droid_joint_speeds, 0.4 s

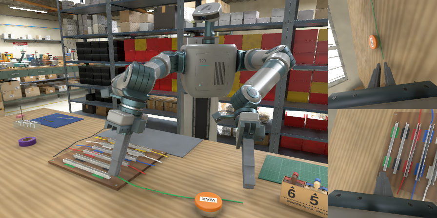R joints 76 34 -56 54 -134 101 -48, 794 -490 35, 10 -30 -95, -83 50 -25, 0. L joints 95 -8 -121 50 -111 34 -26, 898 -158 35, 72 -26 -65, -61 23 -76, 13. Torso joints 616. Camera 1369 -421 350, -96 11 -25, 12 99 -1

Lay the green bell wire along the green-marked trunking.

[0.09, -0.13, -0.17, -0.27, -0.04, 0.04, 0.10, 1.00, 0.04, 0.03, 0.00, 0.09, -0.05, 0.03, 0.08, 0.90, 0.001]
